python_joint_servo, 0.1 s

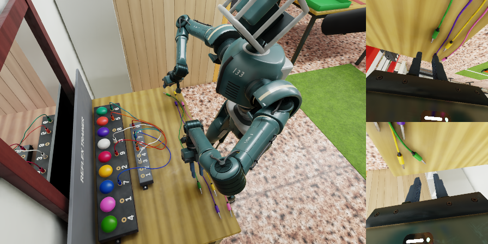R joints 75 74 -113 140 -146 96 -30, 300 -367 97, 25 -51 -83, 95 30 11, 30. L joints 88 37 -118 126 -110 102 6, 318 242 104, 4 56 -83, -100 -3 -6, 25. Torso joints 440. Base. Camera 511 611 930, -20 -61 -76, -96 29 2
right.servo_j([1.314, 1.291, -1.981, 2.437, -2.549, 1.671, -0.524])
right.gripper.move(0.030)
left.servo_j([1.535, 0.646, -2.059, 2.199, -1.917, 1.777, 0.107])
left.gripper.move(0.025)
torso.move(0.440)
base.move(0.000, 0.000, 0.000)

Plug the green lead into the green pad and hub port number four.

right.servo_j([1.217, 1.170, -2.068, 2.374, -2.699, 1.764, -0.480])
left.servo_j([1.446, 0.540, -2.144, 2.113, -1.966, 1.820, 0.128])
torso.move(0.441)
